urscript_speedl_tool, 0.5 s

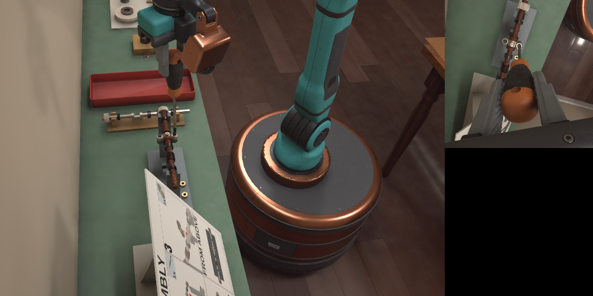R -53 502 636, 0 100 0, 74 0 67, 31. Camera 1684, 6 75 66, 100 -8 0

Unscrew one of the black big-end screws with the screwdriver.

speedl(in_tool([-0.001, 0.006, 0.000, -0.01, 0.00, 2.03]), a=5)
rq_move(254)
